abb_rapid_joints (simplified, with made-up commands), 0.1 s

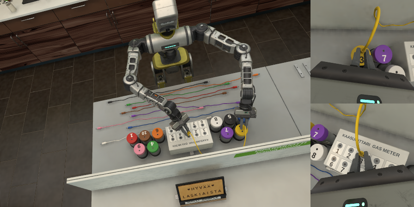R joints 93 16 -101 66 84 -46 22, 650 -14 141, 51 34 -79, 55 -84 0, 12. L joints 87 43 -90 61 87 -49 4, 684 312 140, 60 -16 -79, -25 -97 0, 12. Torso joints 427. Base. Camera 1112 -72 1351, -50 -7 -86, 14 98 -17
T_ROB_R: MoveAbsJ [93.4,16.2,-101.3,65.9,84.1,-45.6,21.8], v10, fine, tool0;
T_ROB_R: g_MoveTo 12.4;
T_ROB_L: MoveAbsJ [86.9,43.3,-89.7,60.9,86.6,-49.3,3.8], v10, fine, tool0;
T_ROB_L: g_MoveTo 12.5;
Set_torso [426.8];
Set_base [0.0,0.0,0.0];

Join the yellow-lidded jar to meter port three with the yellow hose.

T_ROB_R: MoveAbsJ [92.4,16.0,-101.6,65.5,83.3,-44.8,21.9], v80, fine, tool0;
T_ROB_R: g_MoveTo 0.5;
T_ROB_L: MoveAbsJ [85.9,42.7,-89.6,59.8,86.7,-48.9,3.2], v80, fine, tool0;
T_ROB_L: g_MoveTo 0.2;
Set_base [-0.2,0.0,0.0];
